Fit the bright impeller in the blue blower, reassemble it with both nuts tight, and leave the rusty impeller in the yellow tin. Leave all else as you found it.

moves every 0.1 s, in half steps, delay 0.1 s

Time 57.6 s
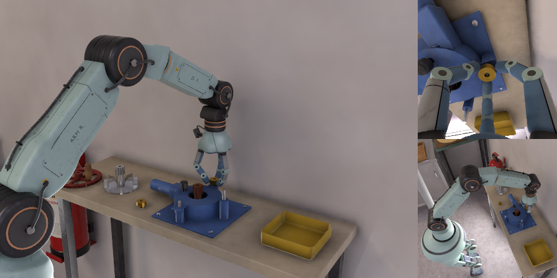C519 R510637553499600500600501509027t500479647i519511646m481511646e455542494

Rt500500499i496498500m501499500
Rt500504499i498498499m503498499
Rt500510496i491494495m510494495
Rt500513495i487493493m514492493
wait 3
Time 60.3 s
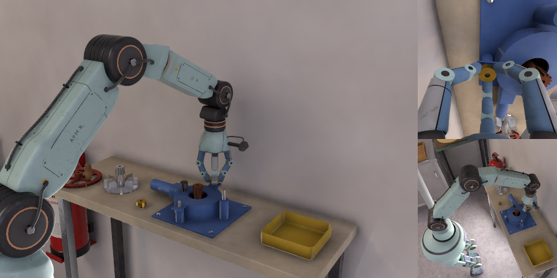C519 R510637553500600500417500444022t500481647i516510646m483510646e454542493

Rt500497500i503501500m498501500
Rt500496500i504502500m497502500
hold
Rt500497500
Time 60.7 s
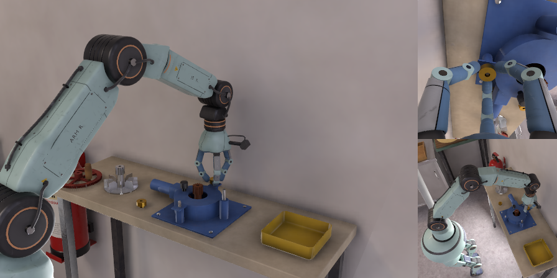C519 R510637553500600500420500440030t500477647i520512646m480511647e454542493

R500500500500508500500m499501500
R500500500500544500500i501500500
R500500500500586500500
R500500500500606500500
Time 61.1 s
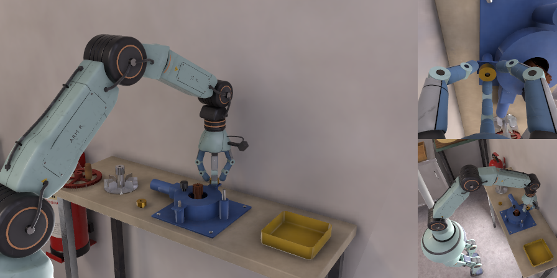C519 R510637553500600500405500470033t500475647i521512646m479512647e454542493

R500500500500608500500
R500500500500610500500
R500500500500610500500
R500500500500610500500
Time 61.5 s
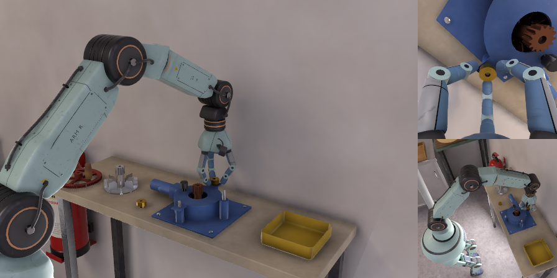C519 R510637553500600500413500549033t500475647i521512646m479512647e454542493

R500500500500610500500
R500500500500610500500
R500500500500608500500
R500502500500610500500
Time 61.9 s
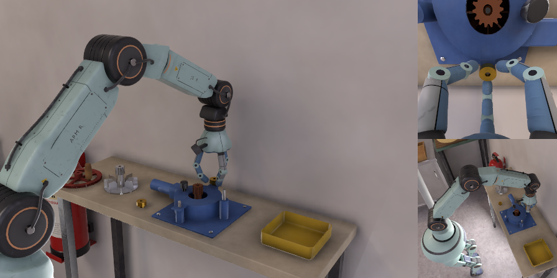C519 R510637553500600500476500597033t500475647i521512646m479512647e454542493

R500502500500610500500
R500500500500610500500
R500498500500608500500
R500500500500608500500
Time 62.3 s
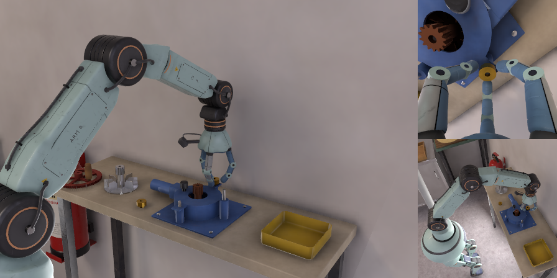C519 R510637553500600500555500584033t500475647i521512646m479512647e454542494

R500500500500610500500t500506500i496498500m504498500
R500500500501610498500
R500500500501602498500t500506500i496498500m504498500
R500500500500564500500t500501499i496498500m505497500
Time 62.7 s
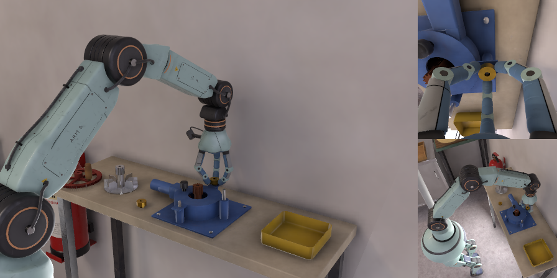C519 R510637553500600500598500519025t500480647i518511647m482510647e454542493

R500500500500524500500i501500500
Rt500506498i495498498m504497498
Rt500513495i488494494m511493493
R499500502500492500500t500514495i486493493m512492493
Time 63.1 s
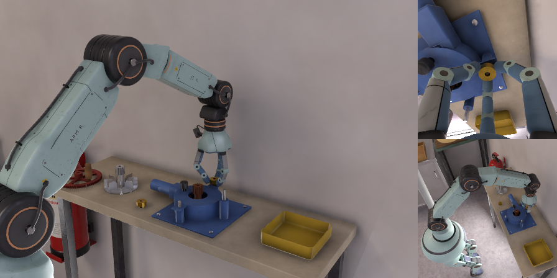C519 R510637553500600500600500508022t500481647i518510646m484510647e454542493

R502500501500454500500t500512495m512491493
R502500501500412500500i487492493
R502500501500394500500m513492493
R500498500500392500500t500513494i486490492m516492491
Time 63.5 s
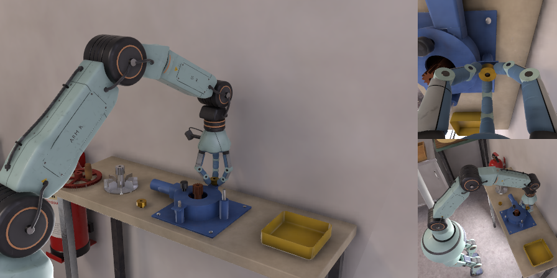C519 R510637553500600500581500558021t500481647i516510646m483509646e454542493

R500498500500390500500t500515493i485489491m518491490
R502500501499390502500t500516492i483488490m519490489
R500500500499390502500
R500498500500392500500
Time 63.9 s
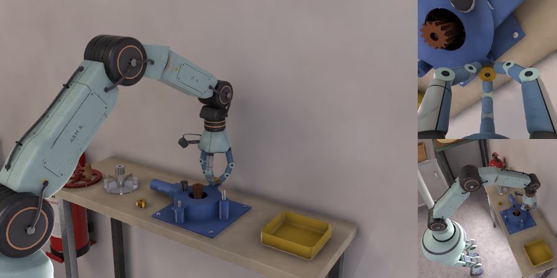C519 R510637553500600500513500599021t500482647i516510646m484510646e455542494

R500498500500390500500
R499498502500390500500
R499498502500390500500
R500498500500390500500
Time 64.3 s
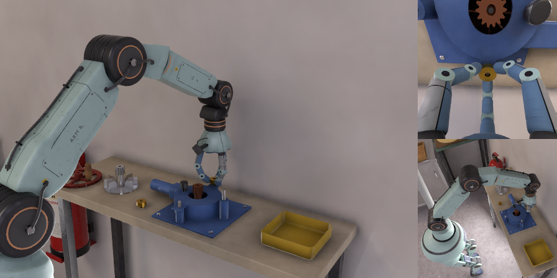C519 R510637553500600500437500577021t500482646i517510646m484510646e454542493

R500498500500390500500
R500498500500390500500
R500498500500390500500
R498500499500390500500
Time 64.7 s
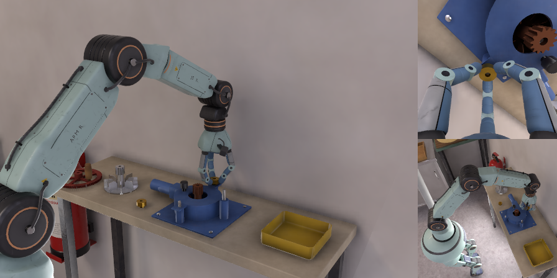C519 R510637553500600500400500506021t500482646i517510646m484510646e454542493

R498500499500394500500
R500498500500406500500t500512495i487491493m514491493
R500498500500436500500t500504498i495497498m505497498
R500500500500472500500t500499500i501500500m499501500
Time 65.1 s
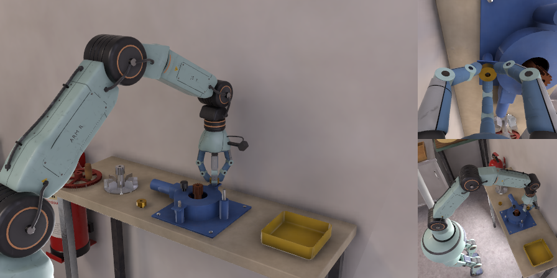C519 R510637553500600500418500443022t500481647i517510646m484510647e454542493

R500500500500492500500t500497500i503501500m498502500
Rt500496500i504502500m497503500
hold
Rt500497500i501501500m498501500
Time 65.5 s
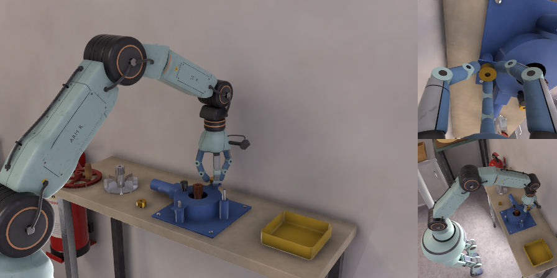C519 R510637553500600500420500440030t500477647i520512646m481512647e454542493

R500500500500508500500i501500500m498500500
R500500500500544500500
R500500500500586500500
R500500500500606500500
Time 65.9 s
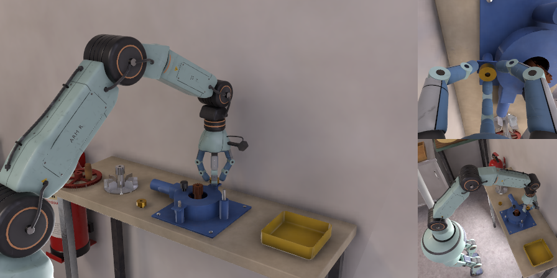C519 R510637553500600500405500469033t500475647i521512646m479512647e454542493

R500500500500610500500
R500500500500610500500
R500500500500610500500
R500500500500610500500
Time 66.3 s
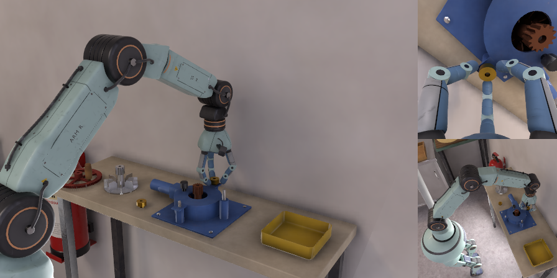C519 R510637553500600500413500549033t500475647i521512646m479512647e454542493

R500500500500608500500
R500500500500608500500
R500500500500610500500
R500500500500610500500
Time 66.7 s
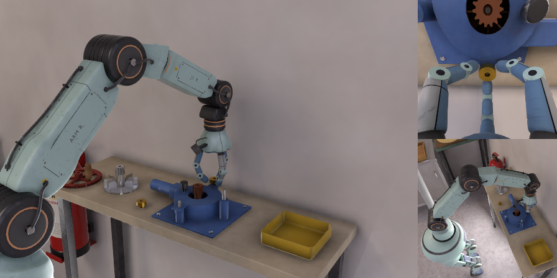C519 R510637553500600500476500597033t500475647i521512646m479512647e454542493

R500500500500610500500
R500500500500610500500
R500500500500608500500
R500500500500608500500
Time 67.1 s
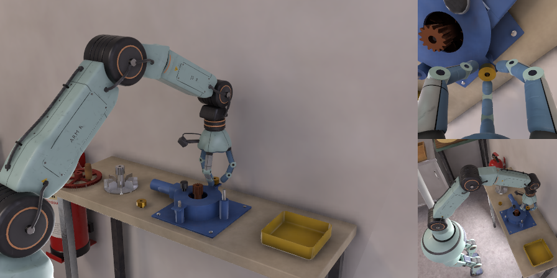C519 R510637553500600500555500584033t500475647i521512646m479512647e454542494

R500500500500610500500t500505500i496498500m505497500
R500500500500610500500
R500500500501600498500t500506500i496498500m505497500
R500500500501562498500t500501499i496498500m501499499
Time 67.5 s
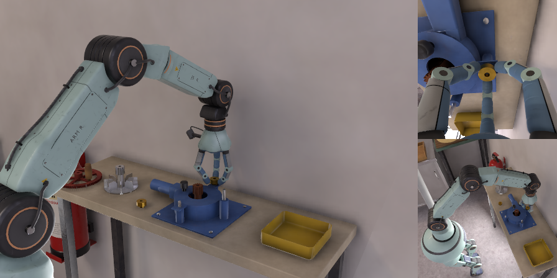C519 R510637553500600500598500519025t500479647i518510646m482511647e454542494

R500500500500524500500t500500499i496498500
R500500500t500505498i496498498m506496497
Rt500511496i490495494m513492494
R498500499500490500500t500513495i487493493m515491493
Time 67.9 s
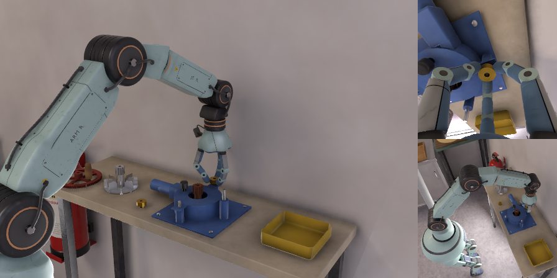C519 R510637553500600500600500508022t500481646i517509646m483510646e454542494

R500500500500454500500
R500500500500414500500i487492493
R500498500500394500500m515491492
R500498500500390500500t500512495i486491493m516490492
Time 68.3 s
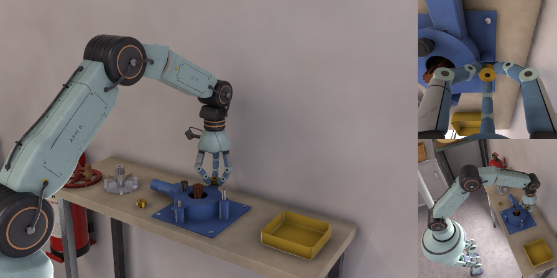C519 R510637553500600500581500558022t500481646i516510646m483510646e454542493

R500500500500392500500t500514494i484490491m518489490
R500500500500390500500t500515493i482490490m520488489
R500498500499390502500m520489489
R502498501499392502500
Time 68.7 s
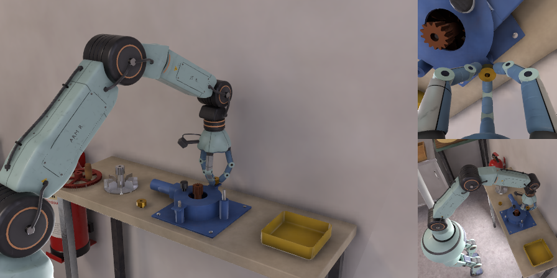C519 R510637553500600500513500599021t500482646i516510646m483510646e454542493

R500500500500390500500i483489490
R500500500500390500500
R500498500500390500500
R500498500500390500500
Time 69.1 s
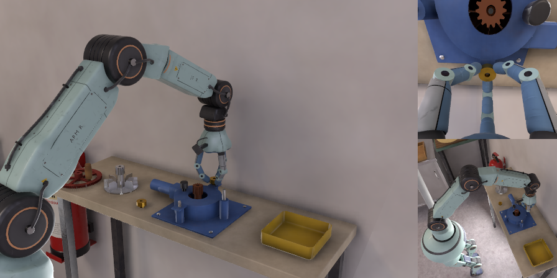C519 R510637553500600500436500577021t500481646i516509646m484510646e454542493

R500500500500392500500
R500500500500392500500
R500498500500390500500
R500500500500392500500
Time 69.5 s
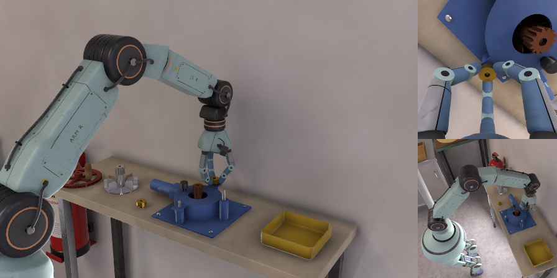C519 R510637553500600500400500506021t500481646i516509646m484510646e454542493

R500500500500396500500
R500498500500406500500t500511495i486492492m515491492
R500500500500436500500t500504499i495497498m505497498
R500500500500472500500t500499500i501500500m499501500
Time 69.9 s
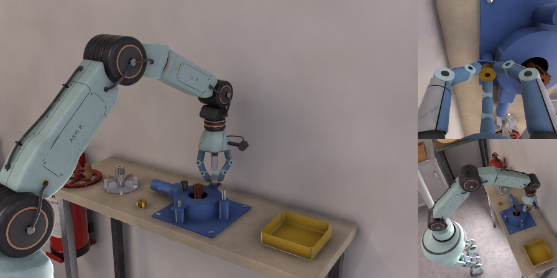C519 R510637553500600501417500444022t500481647i516510646m484510647e454542493

R500500500500490500500t500497500i503501500m497502500
Rt500496500i504502500m496502500
hold
Rt500497500
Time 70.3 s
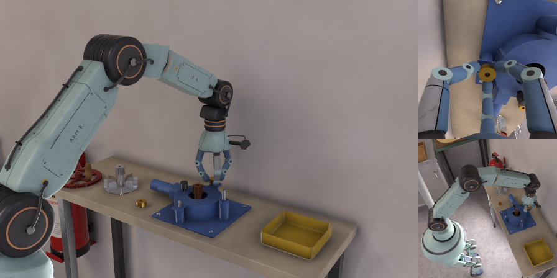C519 R510637553500600501420500440030t500477647i520511646m480512647e454542493

R500500500500508500500
R500500500500546500500i501501500
R500500500500588500500
R500500500500606500500
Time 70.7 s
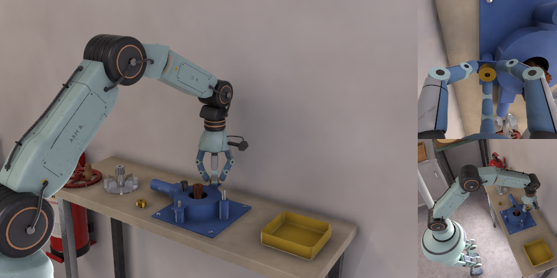C519 R510637553500600501405500470033t500475647i521512646m479512647e454542493

R500500500500608500500
R500500500500610500500
R500500500500608500500
R500500500500610500500
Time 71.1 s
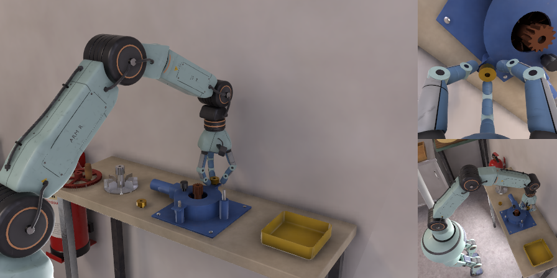C519 R510637553500600500413500549033t500475647i522513646m479512647e454542493

R500500500500610500500
R500500500500608500500
R500500500500610500500
R500500500500610500500
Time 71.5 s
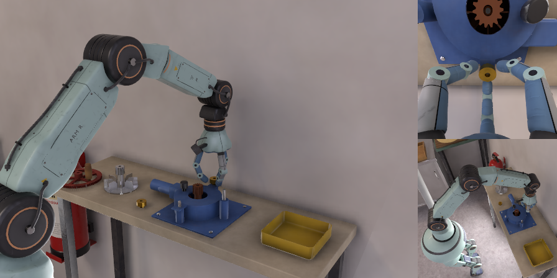C519 R510637553500600500477500597033t500475647i522513646m479512647e454542493

R500500500500608500500
R500500500500610500500
R500500500500608500500
R500500500502610501500
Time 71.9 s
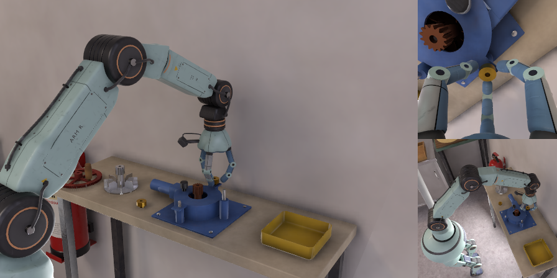C519 R510637553500600500555500584033t500475647i522513646m479512647e454542493

R500500500502610501500t500505500i496498500m505497500
R500500500500610500500
R500500500500602500500t500505500i496498500m505497500
R500500500500564500500t500501500i496497500m501499500
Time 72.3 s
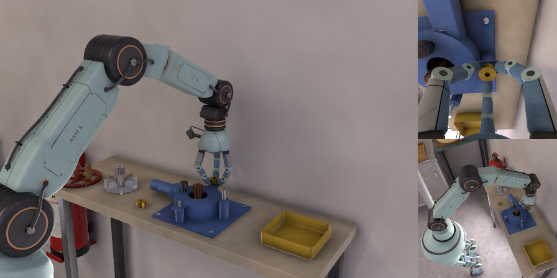C519 R510637553500600500598500518026t500479647i518511647m482511647e454542493

Ri496497500
Rt500504498i496498498m505496497
Rt500510496i490495495m513492494
R498500499500492500500t500513495i487493493m516491492
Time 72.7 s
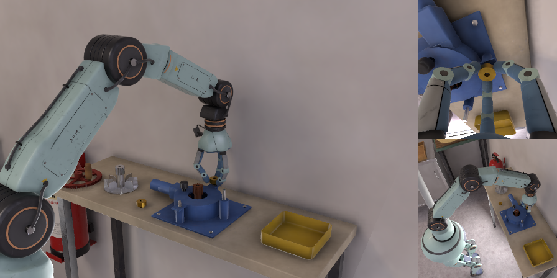C519 R510637553500600500600500509023t500480647i517509646m483510647e454542493

R500498500500454500500m515491492
R500498500500414500500t500511495i487493493
R500498500500396500500
R500498500500392500500t500513494i485491492m517490491
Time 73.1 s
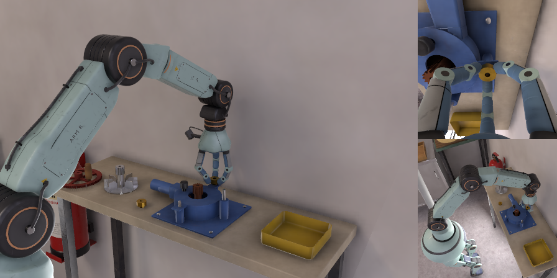C519 R510637553500600500582500558022t500481646i516510646m484509647e454542493

R500498500500390500500t500514493i483490490m518489489
R500498500500392500500t500515493m520488489
R500498500500390500500i482489490
R500498500500388500500
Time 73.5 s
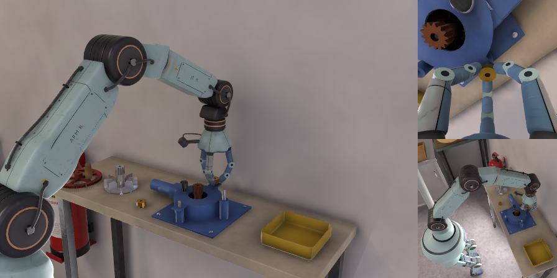C519 R510637553500600500513500599021t500481646i516510646m484509647e454542493

R500498500500390500500
R500498500500392500500
R500498500500390500500
R500498500500390500500
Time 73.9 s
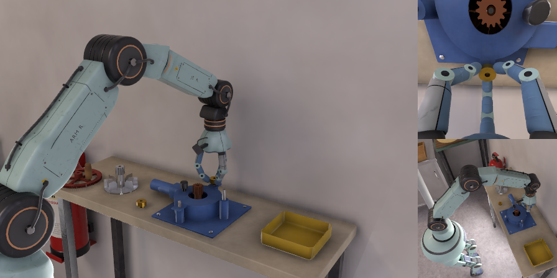C519 R510636553500600500436500577021t500481646i516510646m484509647e454542493

R500498500500390500500
R500498500500392500500
R500498500500392500500
R500498500500390500500
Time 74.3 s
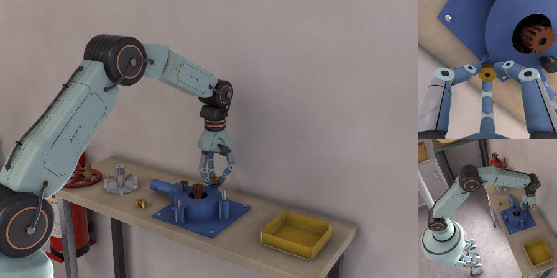C519 R510636553500600500400500506021t500481646i516510646m484509647e454542493

R500498500500394500500
R500498500500404500500t500511495i486492493m515492492
R500500500500438500500t500504499i495497498m505497498
R500500500500472500500t500499500i501500500m499500500
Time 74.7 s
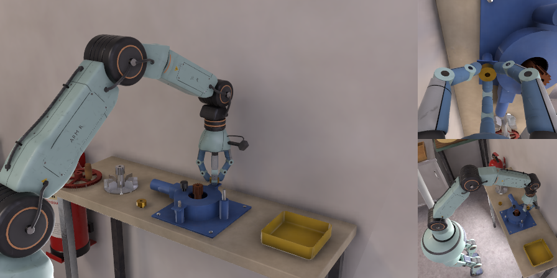C519 R510636553500600500417500444022t500481647i517510647m484510647e454542493

Rt500497500i503501500m497501500
Rt500495500i504502500m496502500
Rt500495499i505502499m495503499
Rt500497500i503501500m497502500
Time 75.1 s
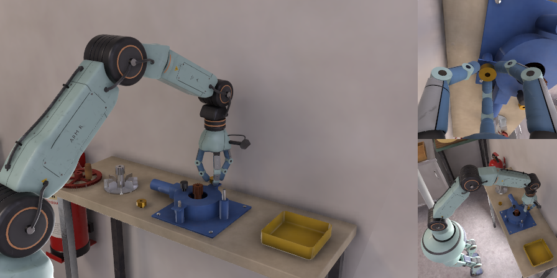C519 R510636553500600500420500440031t500476647i520512646m479512647e454542493

R498500499500506500500m499501500
R498500499500544500500
R500500500500586500500
R502500501500606500500
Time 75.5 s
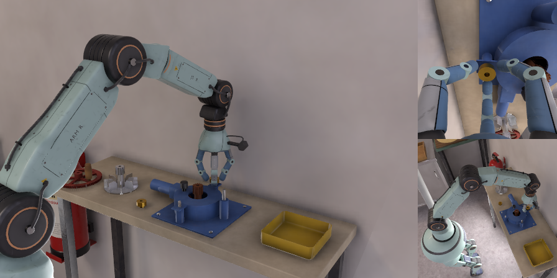C519 R510636553500600500405500469034t500475647i522512647m478513647e454542493

R500500500500610500500
R500500500500610500500
R500498500500610500500
R500500500500608500500
